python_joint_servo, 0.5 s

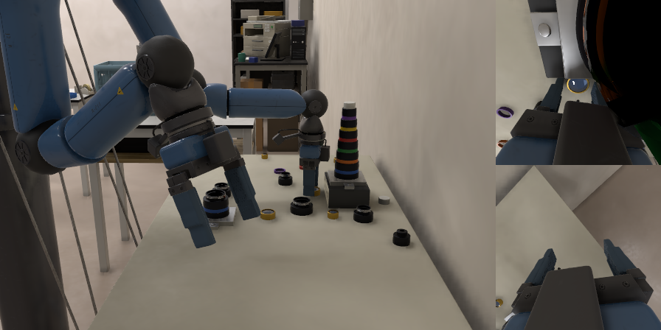R joints 30 -8 132 0 -100 0, 395 -399 207, 36 -21 -91, -50 -87 0, 94. L joints 6 18 69 0 -88 -17, 542 266 19, 0 0 -100, -19 -98 0, 55. Torso joints 760. Base. Camera 468 -1015 480, -7 95 -30, 100 7 -1
right.servo_j([0.526, -0.135, 2.309, 0.001, -1.739, -0.004])
right.gripper.move(0.094)
left.servo_j([0.109, 0.321, 1.210, 0.002, -1.534, -0.305])
left.gripper.move(0.055)
torso.move(0.760)
base.move(0.000, 0.000, 0.000)

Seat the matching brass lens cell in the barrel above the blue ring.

right.servo_j([0.527, -0.135, 2.310, 0.002, -1.739, -0.005])
left.servo_j([0.105, 0.309, 1.255, 0.002, -1.566, -0.284])
left.gripper.move(0.030)
